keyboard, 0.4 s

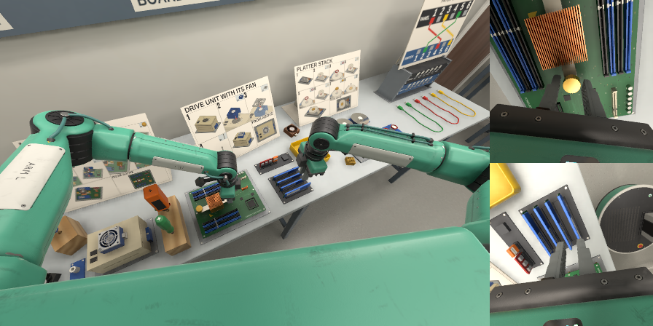R 214 580 369, 0 100 1, 18 1 -98, 18. L -59 681 332, 1 100 0, -4 0 100, 33. Base. Camera 1580, 0 81 59, 100 0 0

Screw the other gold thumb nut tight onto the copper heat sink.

L> a1 f1 q46
